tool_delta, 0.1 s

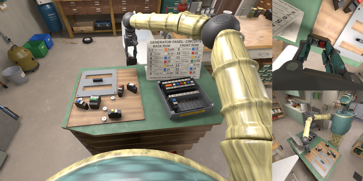R -37 499 790, 0 100 1, -98 0 -21, 41. Base. Head -1 48. Camera 1562, 0 74 67, 100 0 0

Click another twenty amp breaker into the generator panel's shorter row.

R540475496500501519490 B500500500
